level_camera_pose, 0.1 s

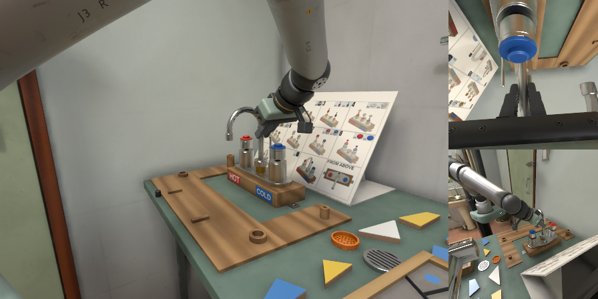R 101 120 688, -34 67 65, -89 0 -46, 15. Base. Camera 285, -1 23 97, 100 4 0
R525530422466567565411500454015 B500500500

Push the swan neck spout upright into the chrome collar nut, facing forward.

R525536422466569564411499453008
